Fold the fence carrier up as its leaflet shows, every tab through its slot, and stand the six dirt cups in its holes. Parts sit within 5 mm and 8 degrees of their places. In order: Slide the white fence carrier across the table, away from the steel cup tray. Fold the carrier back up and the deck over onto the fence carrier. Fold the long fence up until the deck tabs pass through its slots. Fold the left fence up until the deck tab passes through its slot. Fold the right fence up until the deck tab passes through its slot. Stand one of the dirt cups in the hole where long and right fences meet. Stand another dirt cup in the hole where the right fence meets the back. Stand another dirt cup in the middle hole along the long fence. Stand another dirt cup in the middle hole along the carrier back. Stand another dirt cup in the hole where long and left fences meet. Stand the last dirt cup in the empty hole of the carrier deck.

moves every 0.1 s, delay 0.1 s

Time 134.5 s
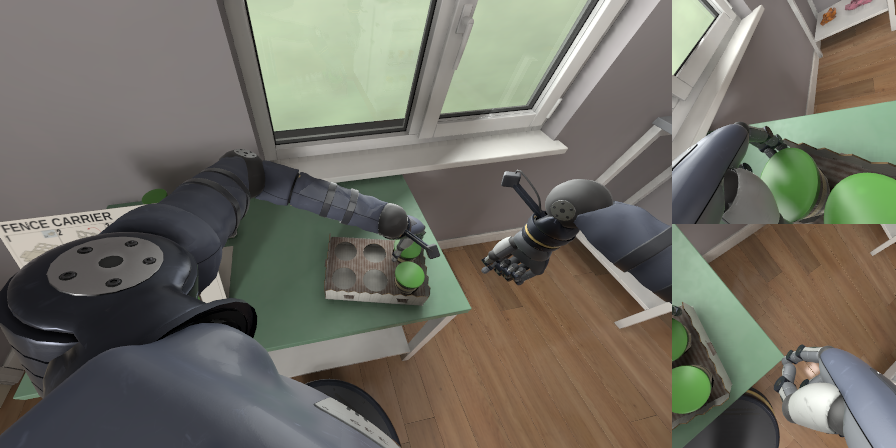C552 R580627310441576475570564530000t533578595i529609621m505540564r490537559l478538554e620569239 L552657347500600500427500432085t515503624i524403625m507404625r490459564l478460558e458585343 E536552

L500494500l501500501
L500487500r500501501
L500480500r500501501
L500485500
hold
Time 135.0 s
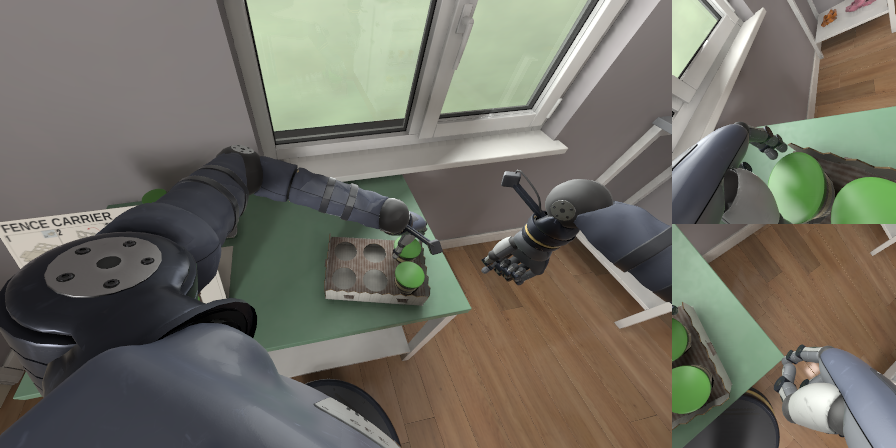C552 R580627310441576475570564530000t533578595i529609621m505540564r490537559l478538554e620569239 L552651347500600500427500432085t515503624i524403625m507404625r490460566l479460559e457582344 E536552

Ll500501501
L500500500
L499497500t500504500i500496500m500496500
L496485501500499500500t500506500i500496501m500493500
L489474505500497500500e489484504
L470477513500490500500i500498500e474482503
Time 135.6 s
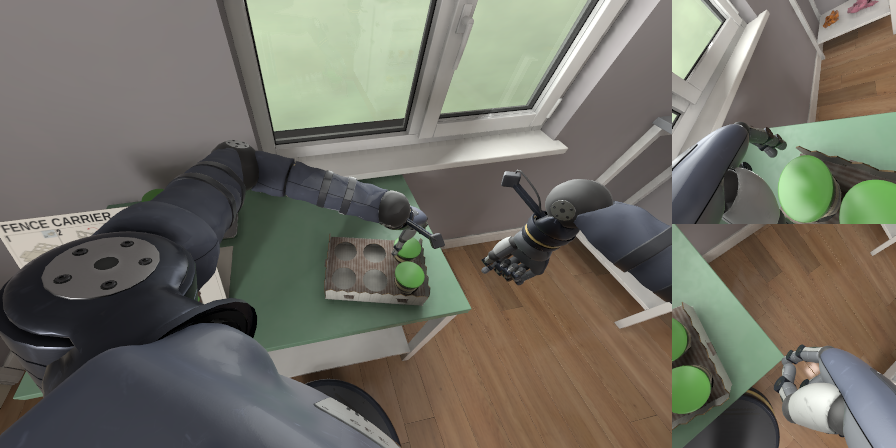C552 R580627310441576475570564530000t533578595i529609621m505540564r490537559l478538554e620569239 L551646348500600500428500431095t515508624i524399626m507399625r490460566l479461560e455581344 E536552

L451487521500484500500
L441494525500481500500
L440497526500480500500
L441499526500479500500
L441500525500479501500e461487488
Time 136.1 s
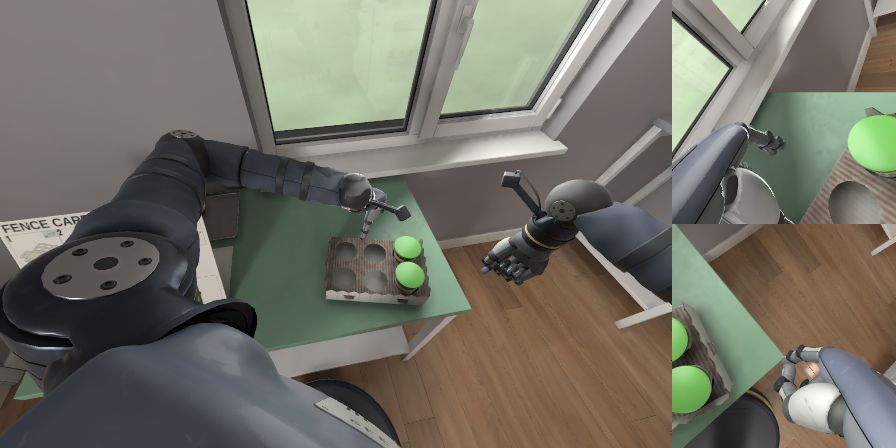C552 R580627310441576475570564530000t533578595i529609621m505540564r490537559l478538554e620569239 L525641360501600500453500412096t515509624i524398626m507397625r490460566l479461560e436575343 E536552

L441498525500480501500
L441498526500480500500
L441499526500480500500
L441499526500480501500
L441499526499480501500
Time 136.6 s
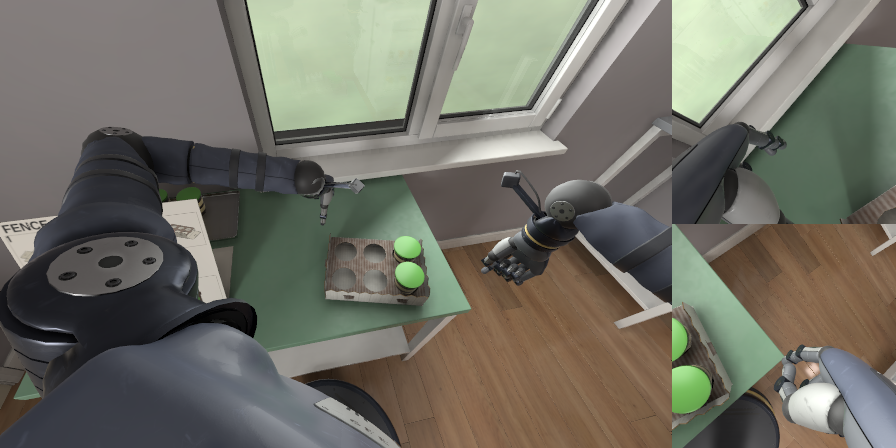C552 R580628310441576475570564530000t533578595i529609621m505540564r490537559l478538554e620570239 L493640374501600500489500401096t515509624i524398626m507397625r490460566l479461560e415568335 E536552

L441499526500480500500
L441499525500480500500
L440498525500480500500
L441498526500480500500
L441499526500480501500
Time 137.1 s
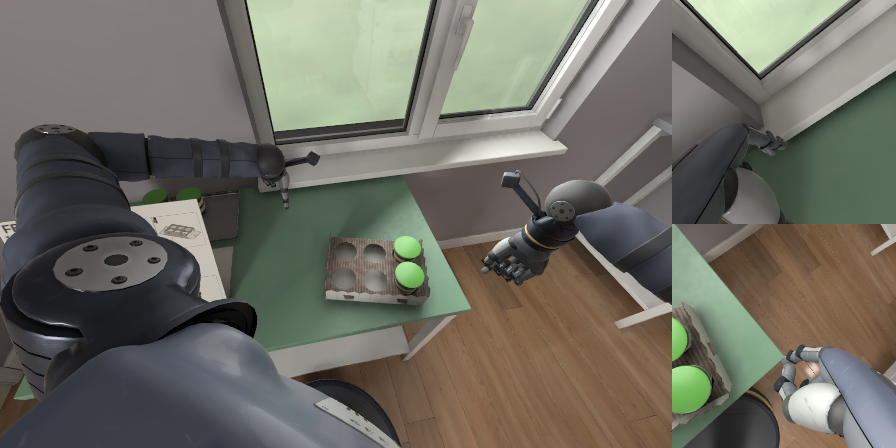C552 R580628310441576475570564530000t533578595i529609621m505540564r490537559l478538554e620570239 L461639389501600500526500403096t515509624i524398626m507397625r490460566l479461560e403562326 E536552

L440499524500480501500
L439499521500481501500
L438500516500482500500
L437501510501484500500
L436502504501485501500
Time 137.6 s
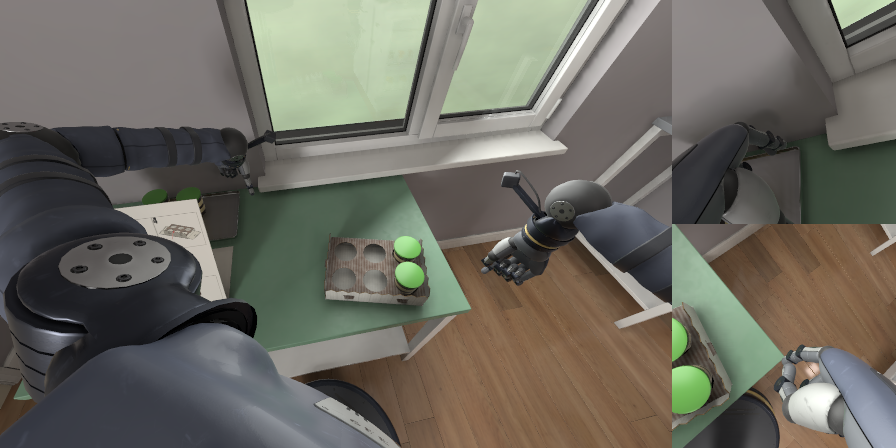C552 R580628310441576475570564530000t533578595i529609621m505540564r490537559l478538554e620570239 L428639400501600499558499418096t515509624i524398626m507397625r490460566l479461560e397558322 E536552

L435502499500487501500
L435502498500487500500
L437503498500488500500
L442505498500489500500
L449507498500490501500
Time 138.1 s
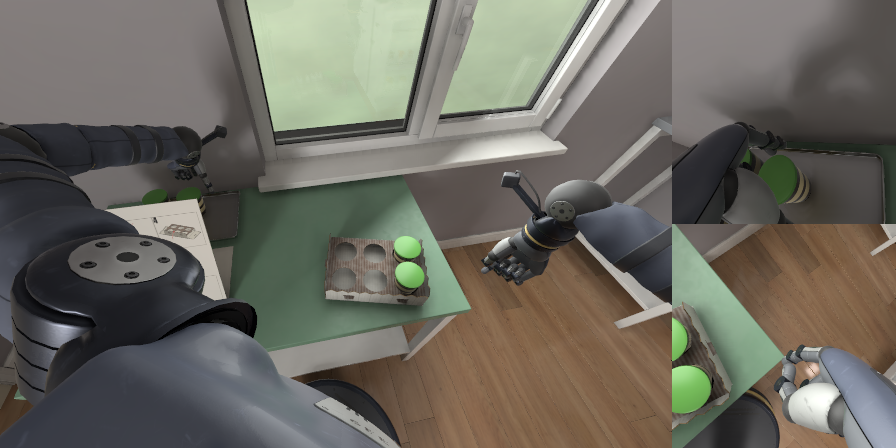C552 R580628310441576475570564530000t533578595i529609621m505540564r490537559l478538554e620569239 L394641400501600500576499435096t515509624i524398626m507397625r490460566l479461560e393554316 E536552

L465511498501493501500
L482515499500496500500
L494511500
hold
hold
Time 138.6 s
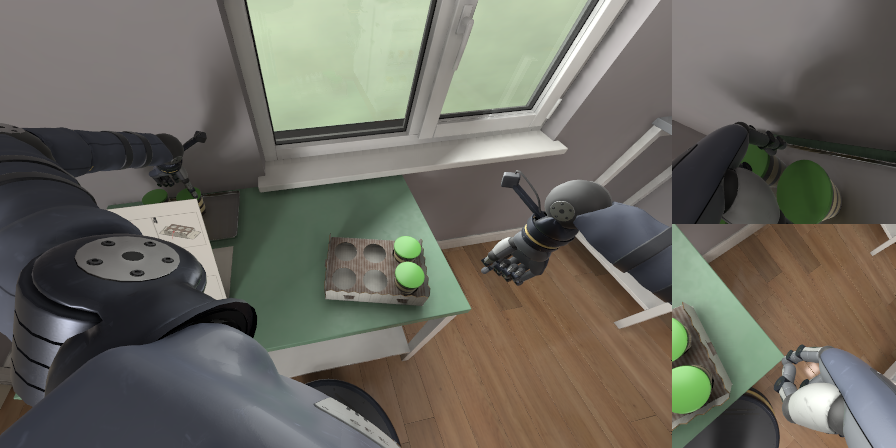C552 R580628310441576475570564530000t533578595i529609621m505540564r490537559l478538554e620569239 L381647400501600499581499442096t515509624i524398626m507397625r490460566l479461560e394555317 E536552

hold
L500512499t500490501i500506500m500509500
L500523499t500486501i500509500m500512500
L501524499i500509499m500512500
L501517500t500491499i500509499m500512500
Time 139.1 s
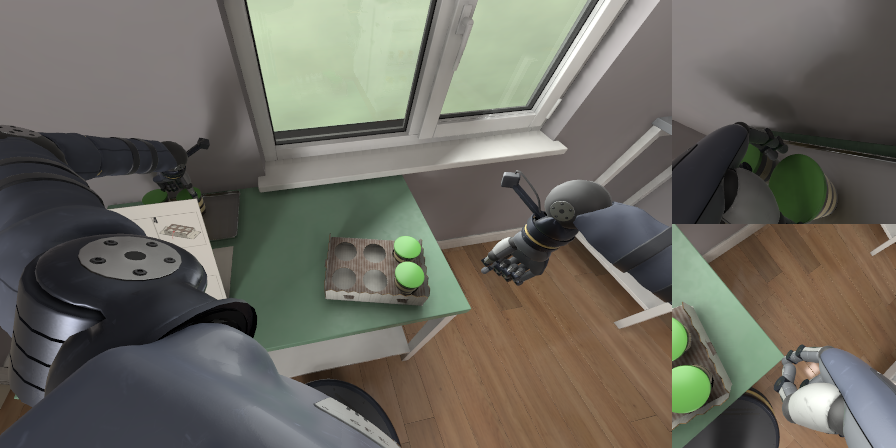C552 R580628310441576475570564530000t533578595i529609621m505540564r490537559l478538554e620569239 L381653400501600499581499442077t515498625i523406626m507406625r490460566l479461560e395558319 E536552

L501509500t500491499i500510499m500512500
L500504499t500499500i500501500m500501500
L500501499t501493501i500501501m500499500r500500498l500499498
Lt501487501i500502501m500501500r500500497l501500497
Lt501485500i499506500m500505499l501500497
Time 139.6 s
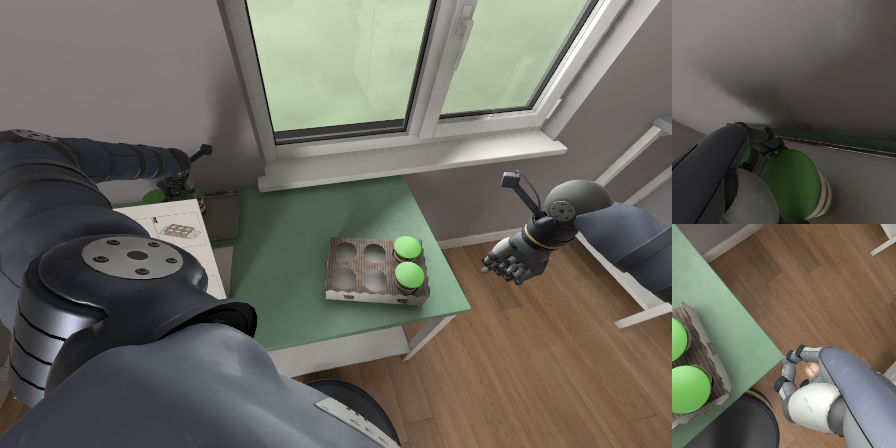C552 R580628310441576475570564530000t533578595i529609621m505540564r490537559l478538554e620570239 L381656400500600500581499442069t515494625i524410625m506411625r490460565l479461559e396560320 E536552

L500498500i499508500m500507499r500500497l501500497
L499489500i499509500m500508499r500500497
L501477501t500487499r500500497l500500498
L512462500501502500500r500500497l500500498
L527453500501506500500l500499498
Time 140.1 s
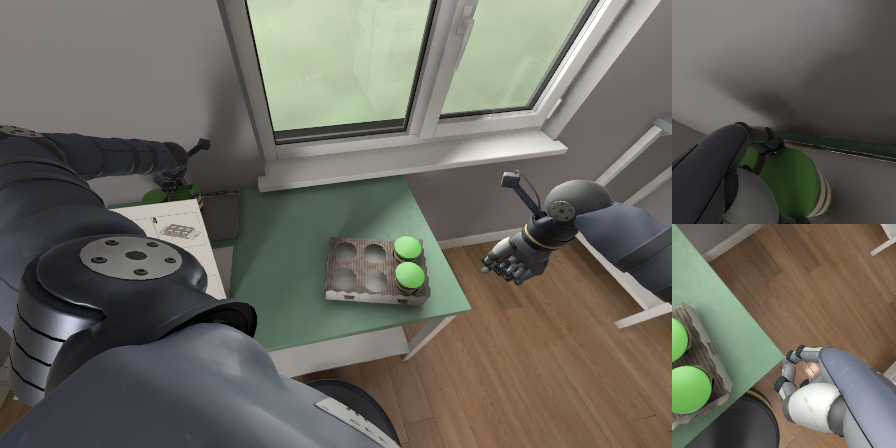C552 R580628310441576475570564530000t533578595i529609621m505540564r490537559l478538554e620569239 L382650400500600500581499442066t515493625i524411625m506412625r490460561l479461555e395558318 E536552

L543461501500509501500i499507500r500499497l500499498
L556476502499511500500
L563485503499513500500l500499498
L564487503500513500500r499499498
L565488501500513499500
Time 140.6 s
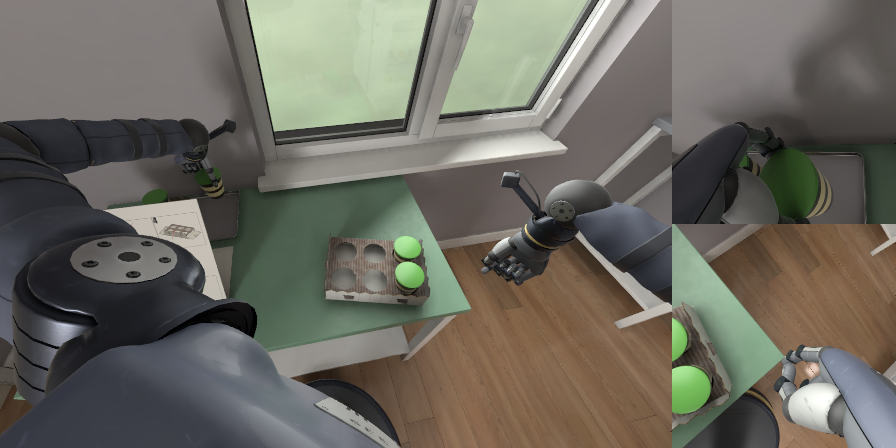C552 R580628310441576475570564530000t533578595i529609621m505540564r490537559l478538554e620569239 L408635400499600500569500427066t515493624i524411625m506412625r490459558l479459552e392553315 E536552

L564488497500514499500
L562490489500516500500r500498499l500499499
L560493481500518500500
L557496471500521499500
L554497464500522499500
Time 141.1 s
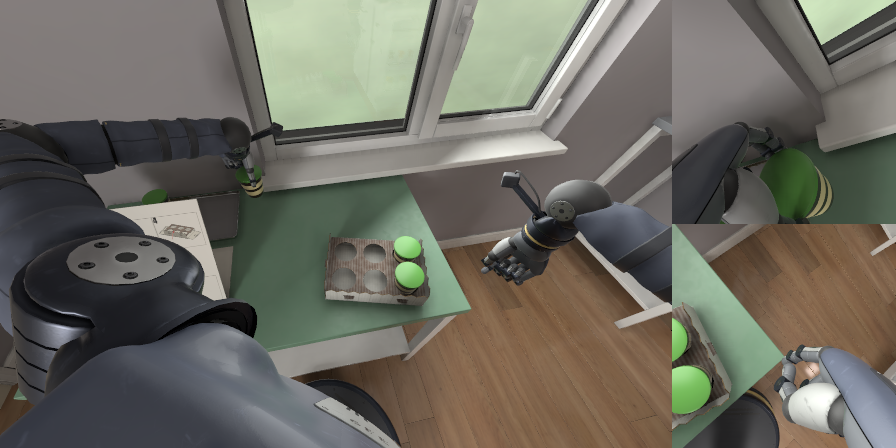C552 R580628310441576475570564530000t533578595i529609621m505540564r490537559l478538554e620569239 L442630394500600500544500410066t515493624i524411625m506412625r490457556l478458551e396556319 E536552

L552498461500522500500
L552499461499522500500
L552500461499523500500
L552499461500523499500
L552499461500522499500
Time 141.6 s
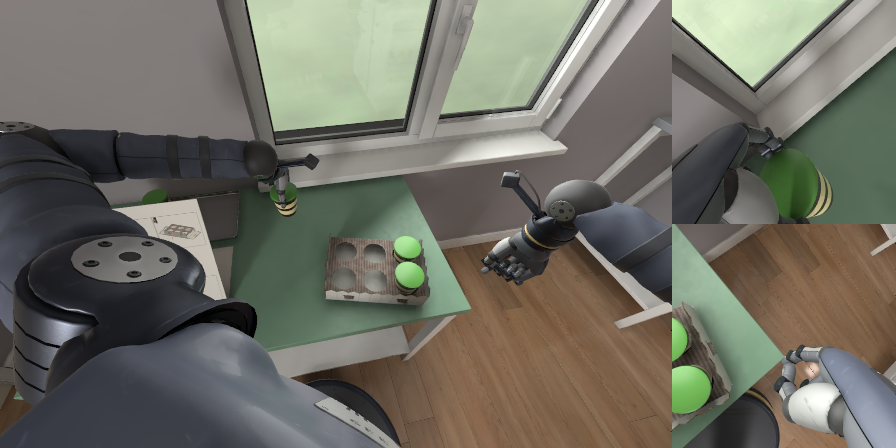C552 R580628310441576475570564530000t533578595i529609621m505540564r490537559l478538554e620569239 L469630373499600500504500400066t515493624i524411625m506412625r490457556l478458551e397558321 E536552

L552499461499522500500e516512516
L552499461499523500500
L552498462500523500500
L552499461500522500500
L552498461500522499500
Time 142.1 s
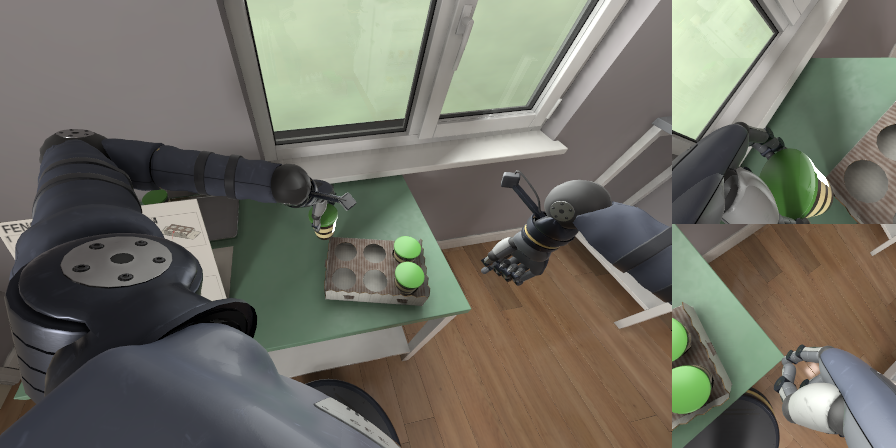C552 R580628310441576475570564530000t533578595i529609621m505540564r490537559l478538554e620569239 L497629352499600500463500407066t515493624i524411625m506412625r490457556l478458551e406565329 E536552

L552499461499522499500e536519520
L551499462499522500500e540518520
L547500465500521500500e541518516
L541502469500518500500e537516512
L528507478500512499500e527513506
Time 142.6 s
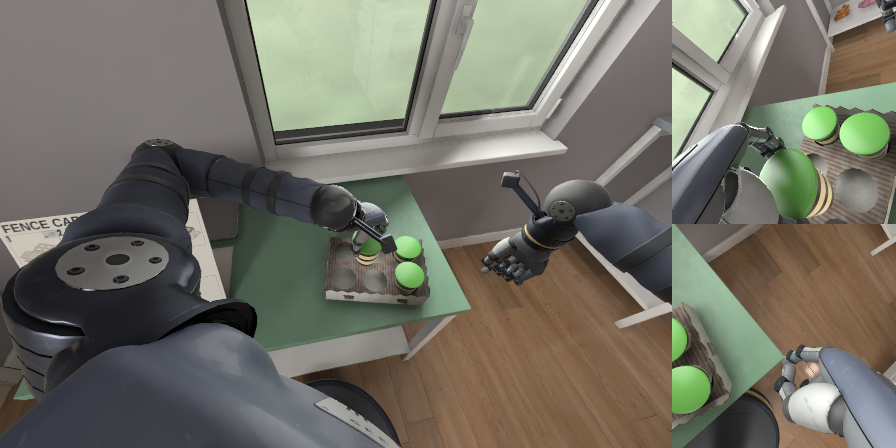C552 R580628310441576475570564530000t533578595i529609621m505540564r490537559l478538554e620570239 L523629332499600500430500429066t515493624i524411625m506412625r490457556l478458551e426576339 E536552

L516512487500507499500e514510502
L505510495
L501503499
hold
hold
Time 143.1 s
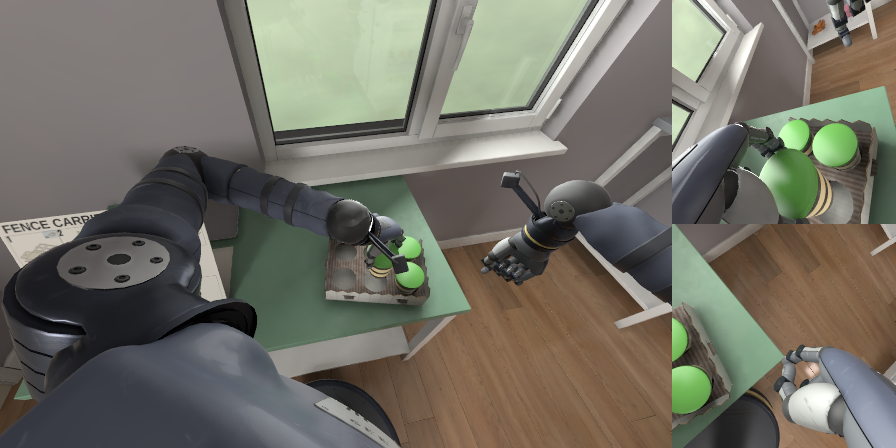C552 R580628310441576475570564530000t533578595i529609621m505540564r490537559l478538554e620570239 L530633327500600500423500436066t515493624i524411625m506412625r490457556l478458551e435581340 E536552

L499510500
L499523499
L498533499
L499537500
L500535500
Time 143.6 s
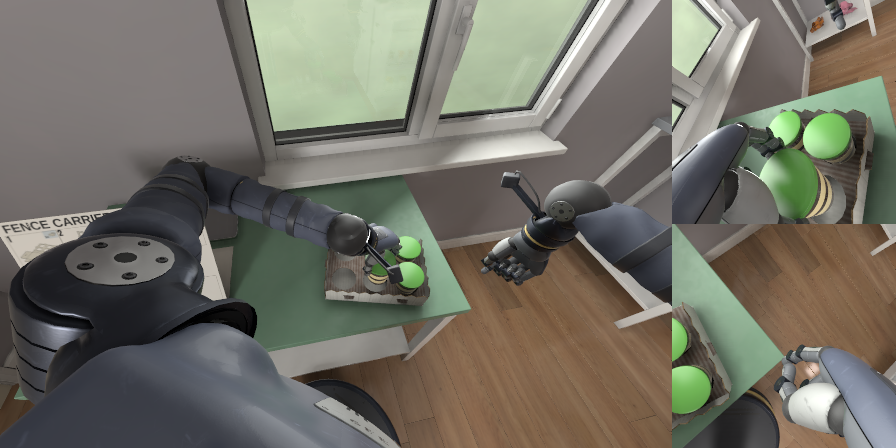C552 R580628310441576475570564530000t533578595i529609621m505540564r490537559l478538554e620570239 L529644327500600500423500436066t515493624i524411625m506412625r490457556l478458551e434585339 E536552

L500529499
L500520499e502506498
L500513500
L500507500
L500504499
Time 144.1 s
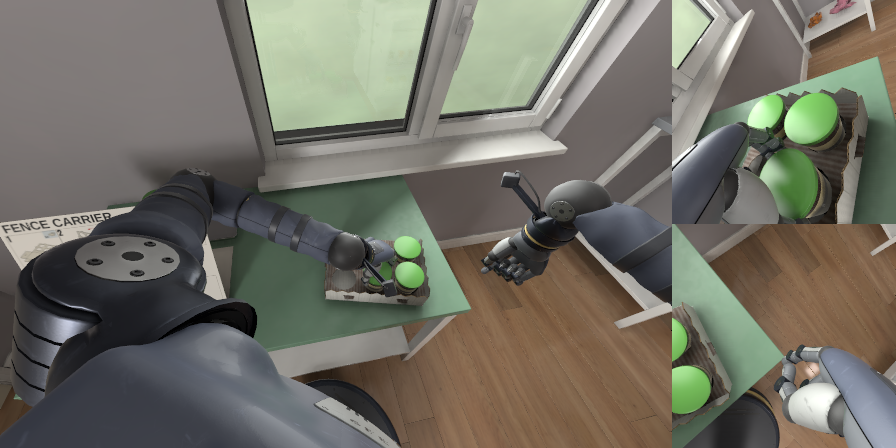C552 R580628310441576475570564530000t533578595i529609621m505540564r490537559l478538554e620570239 L529656327500600500423500436066t515493624i524411625m506412625r490457556l478458551e435590336 E536552

L500501500
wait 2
L500500500t500493500i500504500m500503500
Lt500499500i500500501m500501500
Lt500501500i500498500m500498500
Lt500503500i500497500m500497500
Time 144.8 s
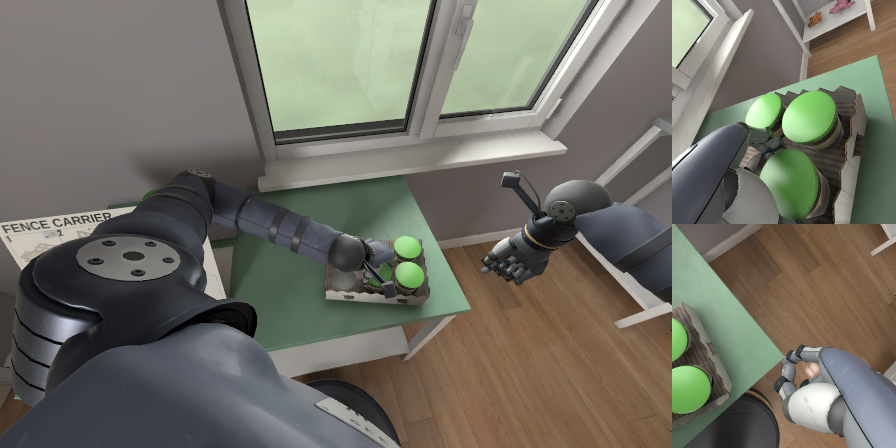C552 R580628310441576475570564530000t533578595i529609621m505540564r490537559l478538554e620570239 L529657327500600500423500436067t515494624i524411625m506412625r490457556l478458551e435591336 E536552

Lt500504500i500497500m500496500
Lt500508500i500493500m500493500r500501502l500501501
Li500495500r500503503l501502505
Li500498500r500502506l500502504
Lm500499500r500501504l501502506
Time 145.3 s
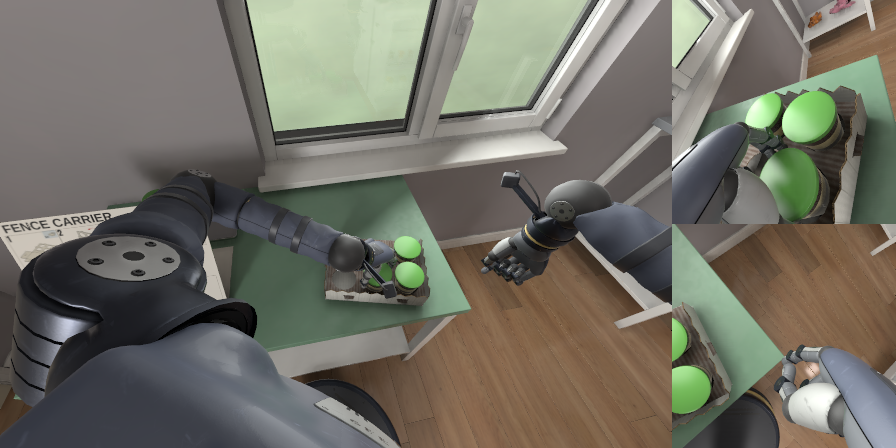C552 R580628310441576475570564530000t533578595i529609621m505540564r490537559l478538554e620570239 L529657327500600500423500436083t515502624i524403625m506404625r490458557l478459552e435591336 E536552

hold
Lr500500502l501500504
Lr500500502l500500502
L500498500r500500502
L500497500r500500502l500500501
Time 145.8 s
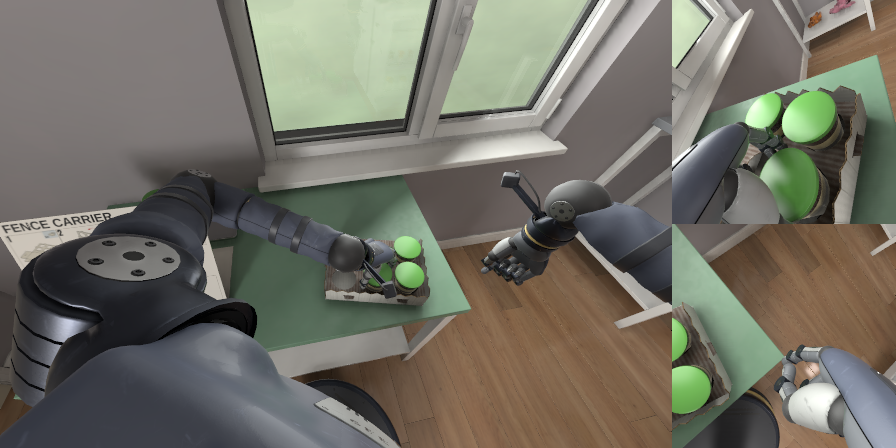C552 R580628310441576475570564530000t533578595i529609621m505540564r490537559l478538554e620570239 L529657327500600500423500436085t515503624i524404626m506403625r490459563l479461559e435591336 E536552

L500491500r500500502
L499482500r500500502
L499481500
L500490500
hold
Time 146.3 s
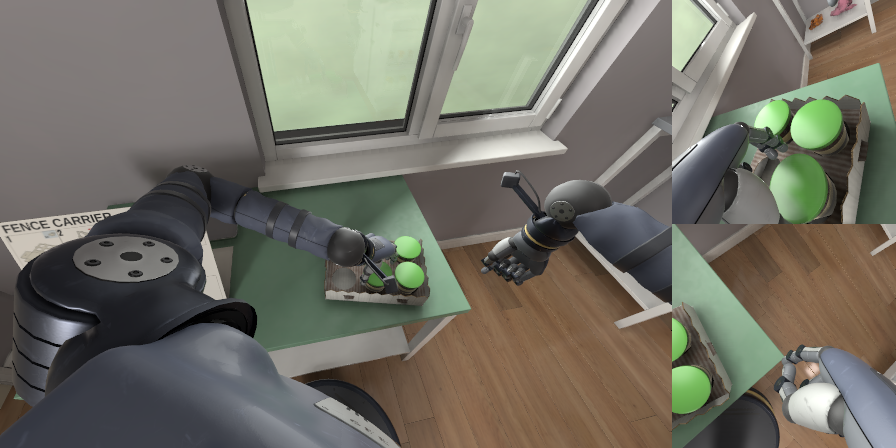C552 R580628310441576475570564530000t533578595i529609621m505540564r490537559l478538554e620570239 L529651327500600500424500436085t515503624i524404626m506403625r490460565l478461560e434589337 E536552

hold
hold
L496487502500498500500t500506500i500493500m500493500
L490474506500493500500
L473476517500480500500e482485500
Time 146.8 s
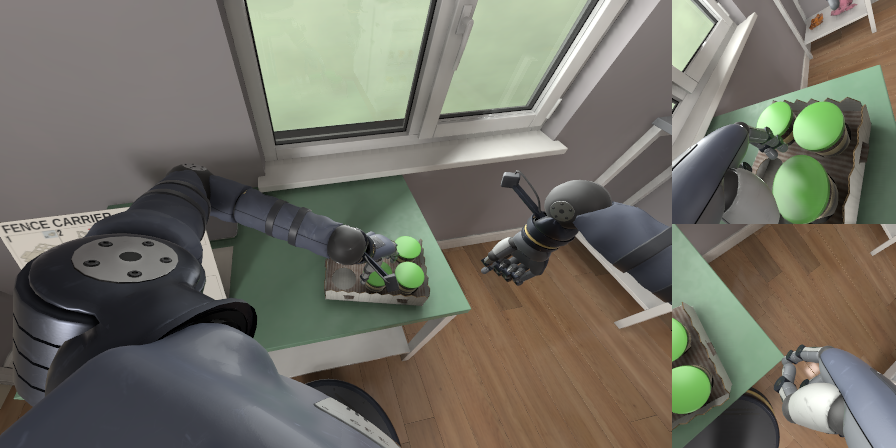C552 R580628310441576475570564530000t533578595i529609621m505540564r490537559l478538554e620570239 L529648327500600500424500435088t515505624i524401626m506402625r490460566l478461560e433588337 E536552

L455486528500468500500e474484495
L446493533500461500500t500501500
L445497534499459501500
L445499534499459501500
L445499534500459501500
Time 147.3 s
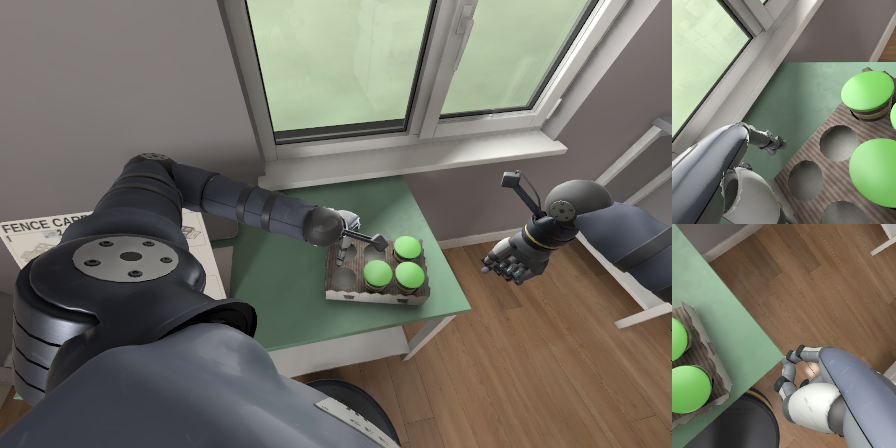C552 R580628310441576475570564530000t533578595i529609621m505540564r490537559l478538554e620569239 L507641342501600500471500404096t515510624i524398626m506397625r490460566l478461560e421580335 E536552

L445499534500459501500
L445499535500459501500
L445499535500459501500e487486495
L445499534501459501500e489486496
L446499534501460501500
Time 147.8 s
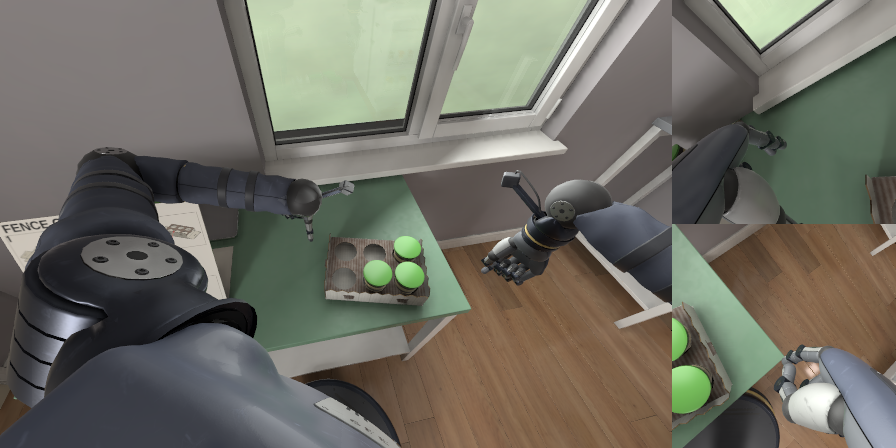C552 R580628310441576475570564530000t533578595i529609621m505540564r490537559l478538554e620569239 L478640360500600499545499411096t515510624i524398626m506397625r490460566l478461560e411574330 E536552

L446499534500460500500
L446498534500460500500
L445498533500460501500
L443499528500461501500
L441500522500464500500
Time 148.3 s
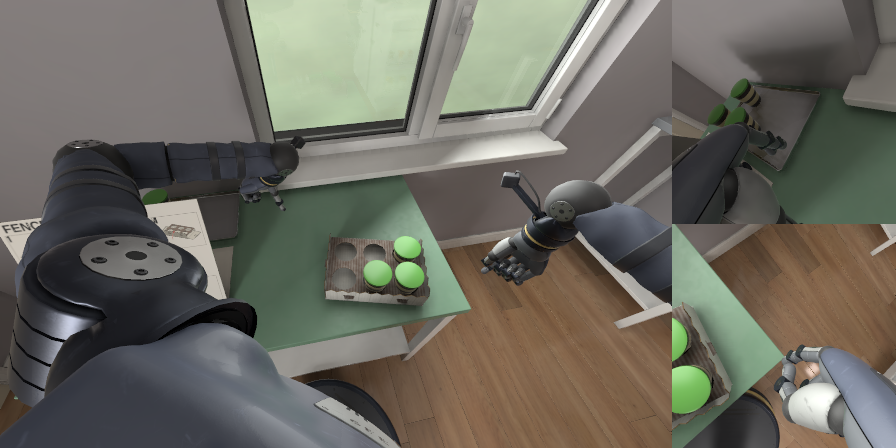C552 R580628310441576475570564530000t533578595i529609621m505540564r490537559l478538554e620570239 L449640379500600500594500465096t515510624i524398626m506397625r490460566l478461560e407570329 E536552

L438500511500469500500
L437501501500474500500
L436502493500478501500
L437502489500480501500
L438502488500480501500
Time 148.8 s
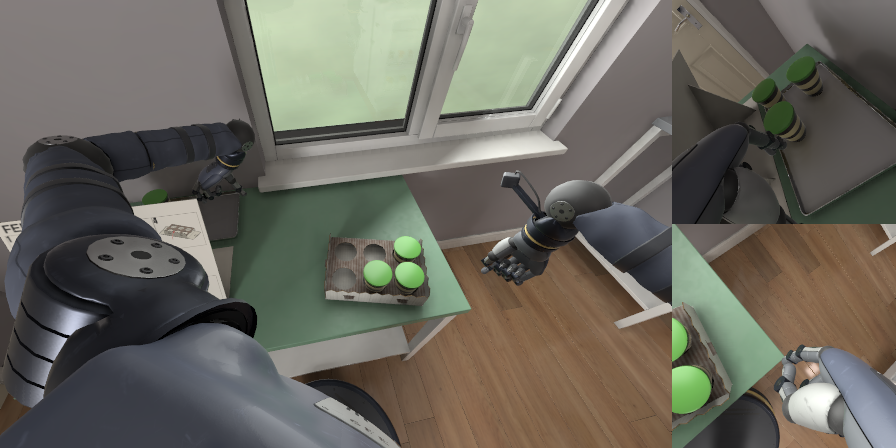C552 R580628310441576475570564530000t533578595i529609621m505540564r490537559l478538554e620570239 L416640384500600500598500520096t515510624i524398626m506397625r490460566l478461560e402565325 E536552

L438502488500480500500
L443504489500482500500
L450506491500485500500
L467512493500490501500
L483515496500495501500
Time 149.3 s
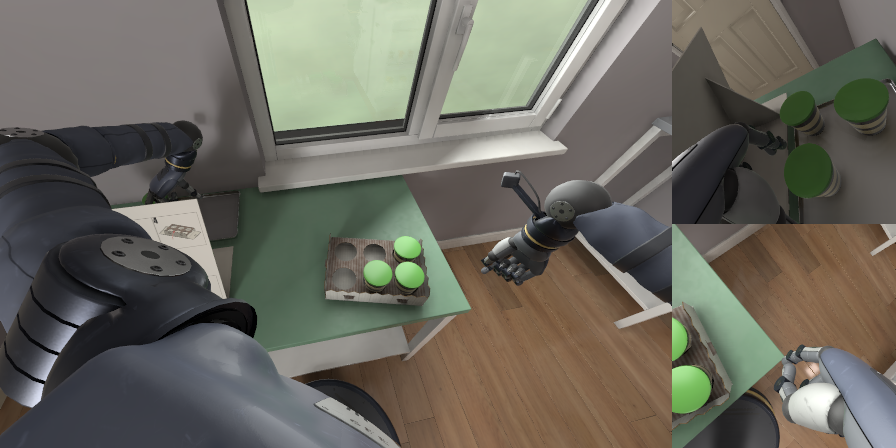C552 R580628310441576475570564530000t533578595i529609621m505540564r490537559l478538554e620570239 L384642379501600500585500552096t515510624i524398626m506397625r490460566l478461560e397560321 E536552

L494511499
hold
hold
hold
L501512499t500491501i500506500m500508500
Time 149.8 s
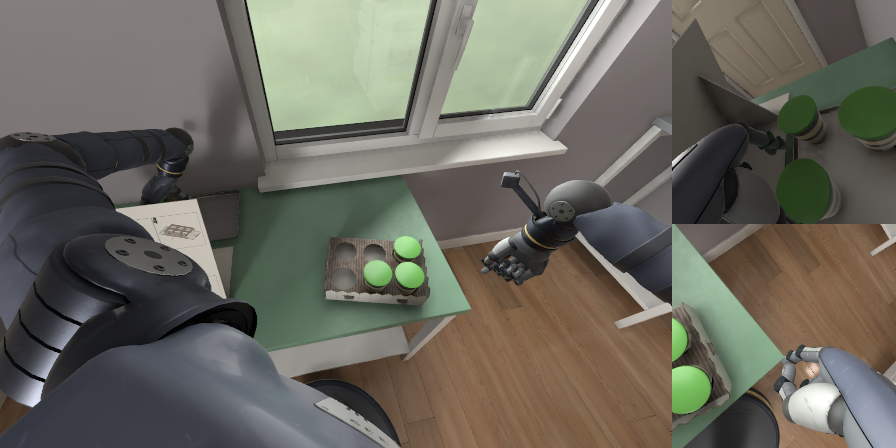C552 R580628310441576475570564530000t533578595i529609621m505540564r490537559l478538554e620570239 L379647378500600500583500556096t515510624i524398626m506397625r490460566l478461560e397562321 E536552

L501523499t500487501i500509500m500512500
L501525500i500509499m500512500
L500517500t500493500i500509499m500512500
L501509499i500498500m500512500
L501503499t500508499i500500501m500501500
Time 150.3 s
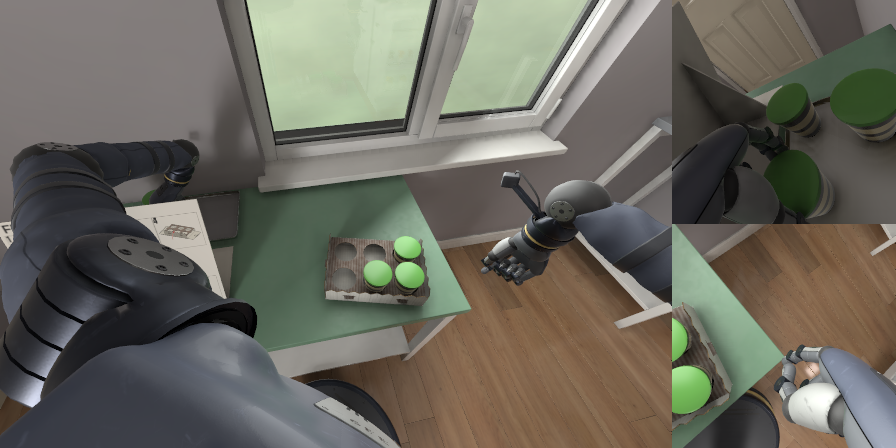C552 R580628310441576475570564530000t533578595i529609621m505540564r490537559l478538554e620570239 L380656378500600500583500556072t515496626i524409625m506409625r490460566l478461560e400567323 E536552

L500501500t500501502i500502501m500498500r500500498l501500498
Lt500494502i499507500m500501499r500500497
Lt501487501i499510500m500507499l501500497
L500498500r500500497
Lr500500497l501500497
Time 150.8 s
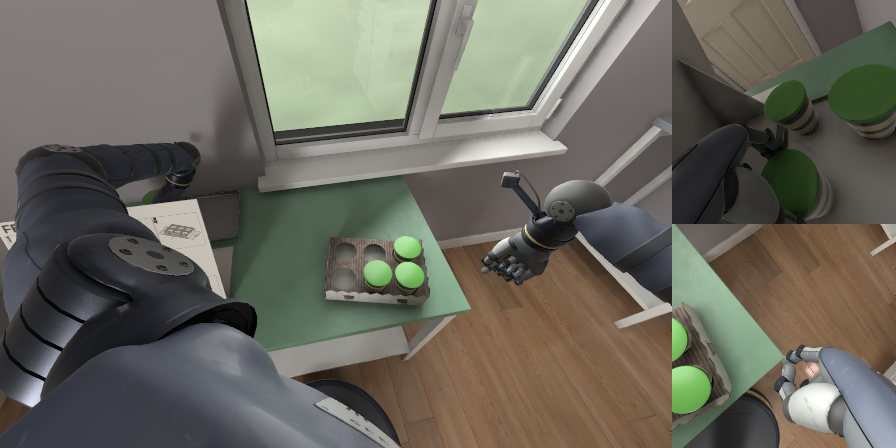C552 R580628310441576475570564530000t533578595i529609621m505540564r490537559l478538554e620570239 L380657378500600500583500556069t515497626i523412626m506414625r490460563l479461558e400568323 E536552

Lt500492500
L500499500t499491500r500500497l500500498
Li500506500l500500498
hold
L500491499t500491500m500506499r500499498l500499498
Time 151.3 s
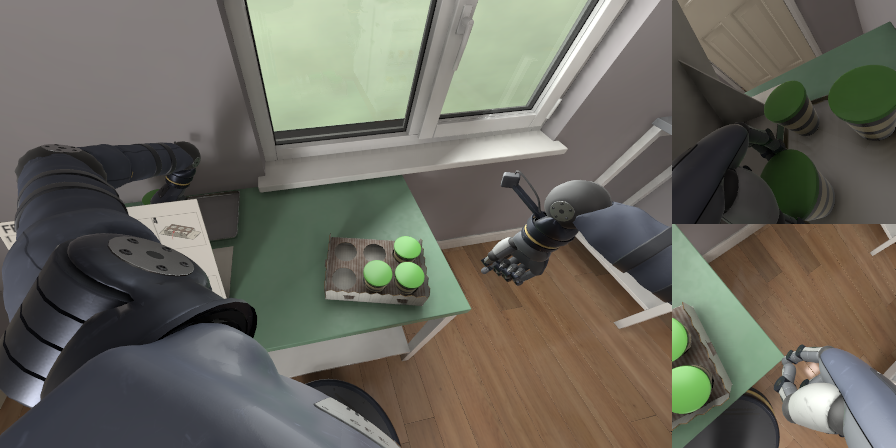C552 R580628310441576475570564530000t533578595i529609621m505540564r490537559l478538554e620570239 L380656378500600500583500556067t515496626i523414626m506415625r490460559l479461554e400568323 E536552

L501480499
L510466501500503500500
L522454504500507500500t501489500i499507499m500506499r499499499l500499499
L539459507500512500500
L554474510500517500500
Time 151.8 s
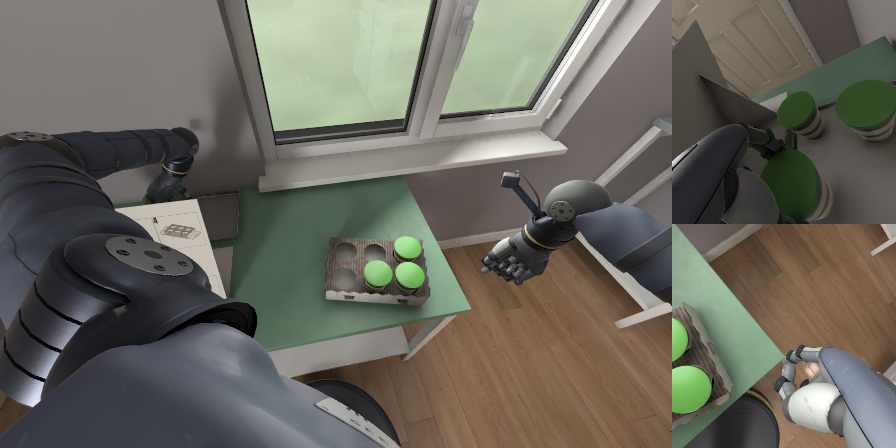C552 R580628310441576475570564530000t533578595i529609621m505540564r490537559l478538554e620570239 L384643378500600500586500552066t515496625i524415626m506416625r490459557l479460552e397560320 E536552

L563485512500519500500m500507500r500499499l500499499
L565488513500520499500
L565489512500520499500
L564489511500521500500
L565490506500524500500
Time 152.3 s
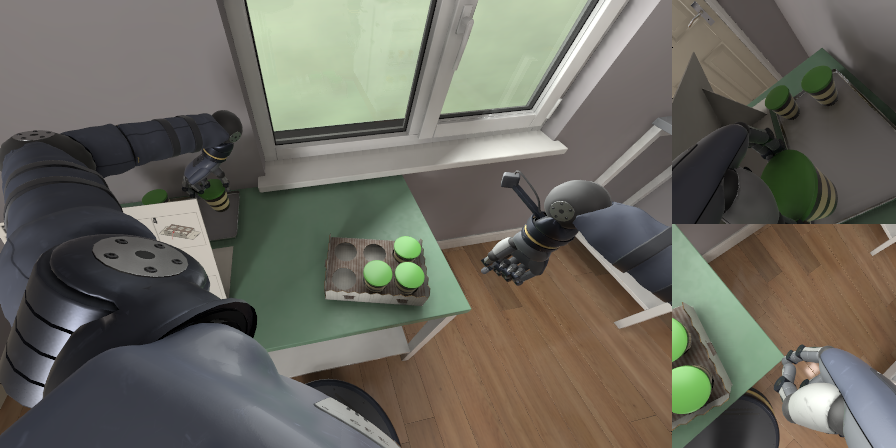C552 R580628310441576475570564530000t533578595i529609621m505540564r490537559l478538554e620570239 L416634384500600500598500520066t515496625i523415625m506416625r490458556l478458551e400563324 E536552

L565492499500529500500
L564494491500535500500
L562496483500540499500
L561498478500542499500e504502503
L559499476500543500500e506503504
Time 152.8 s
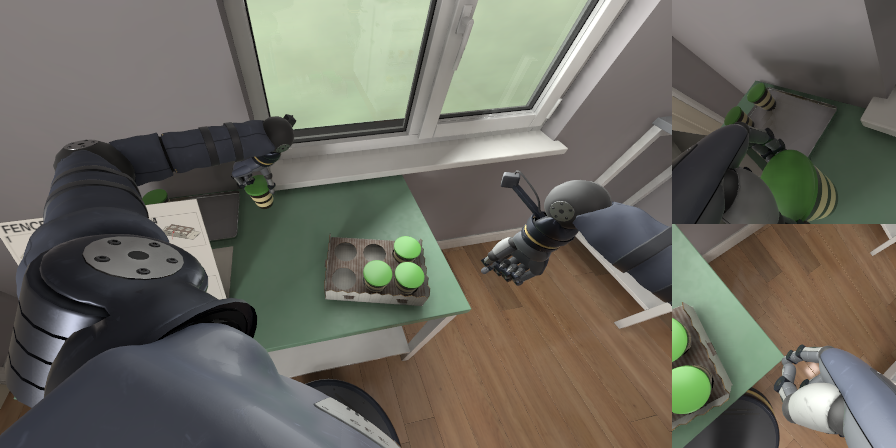C552 R580628310441576475570564530000t533578595i529609621m505540564r490537559l478538554e620570239 L451630382500600500593500462066t515496625i523415625m506416625r490458556l478458551e407570329 E536552

L559499477500543500500e508504505
L560499477500543499500
L560499477500543499500
L559499477500543500500
L559499477499543500500
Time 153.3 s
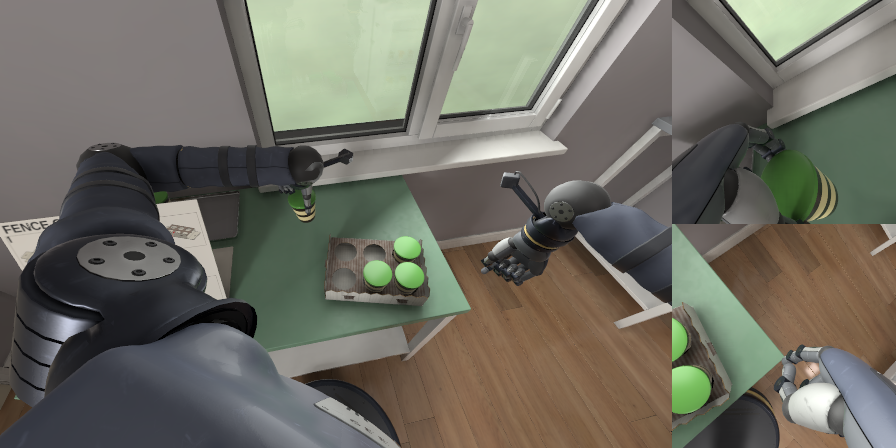C552 R580628310441576475570564530000t533578595i529609621m505540564r490537559l478538554e620570239 L482630369500600500537501407066t515496625i523415625m506416625r490458556l478458551e412574332 E536552

L560499478499544499500
L560499478500544499500e518507509
L559499477500543499500e521504511
L556499479500540499500
L551500481499537499500
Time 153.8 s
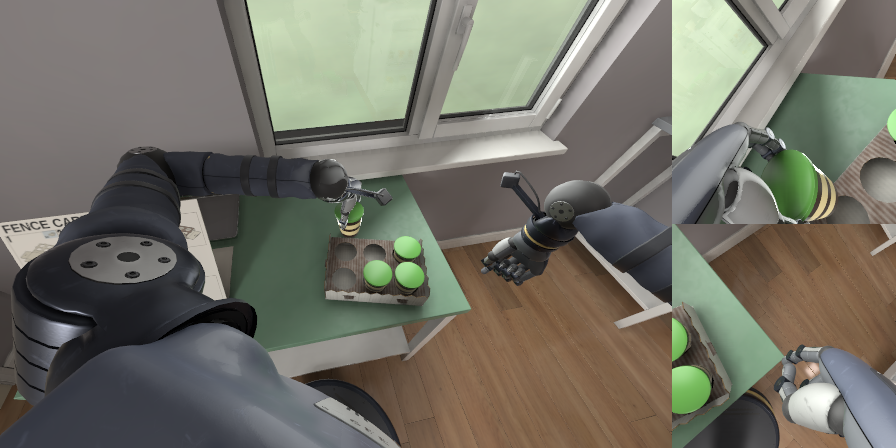C552 R580628310441576475570564530000t533578595i529609621m505540564r490537559l478538554e620570239 L514629356499600500458500409066t515496625i523415625m506416625r490458556l478458551e423578336 E536552

L537506486499527499500
L522512492500516499500t500488500i500506500m500506498r500499500
L510512497500508499500
L503505499
hold
